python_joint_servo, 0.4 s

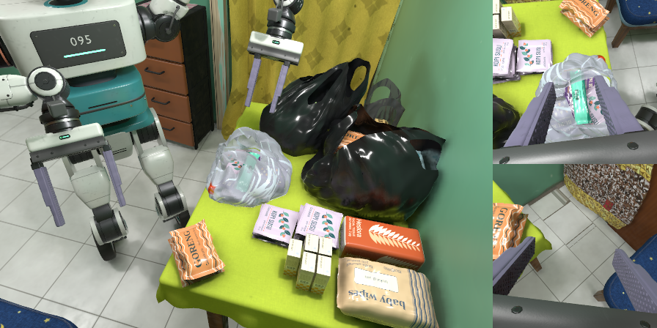R joints 96 31 -93 117 -126 88 91, 534 -99 188, 64 -5 -76, -7 -100 0, 106. L joints -12 146 -15 101 7 51 -73, 467 344 269, 31 -46 -83, -70 -70 12, 54. Torso joints 267. Camera 1024 -28 674, -63 38 -67, 50 87 2
right.servo_j([1.673, 0.545, -1.632, 2.040, -2.197, 1.529, 1.593])
right.gripper.move(0.106)
left.servo_j([-0.204, 2.554, -0.268, 1.767, 0.115, 0.889, -1.273])
left.gripper.move(0.054)
torso.move(0.267)

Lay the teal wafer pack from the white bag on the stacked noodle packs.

right.servo_j([1.672, 0.544, -1.633, 2.039, -2.198, 1.530, 1.594])
left.servo_j([-0.173, 2.498, -0.265, 1.776, 0.047, 0.909, -1.229])
